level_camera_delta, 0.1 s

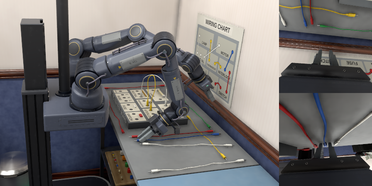R 50 735 1291, -74 65 -18, 24 0 -97, 19. L 385 596 1483, 57 81 17, -29 0 96, 24. Base. Camera 750, 2 37 93, 100 -6 0

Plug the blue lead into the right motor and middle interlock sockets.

R500504501500500499481 L500500500 B500500500
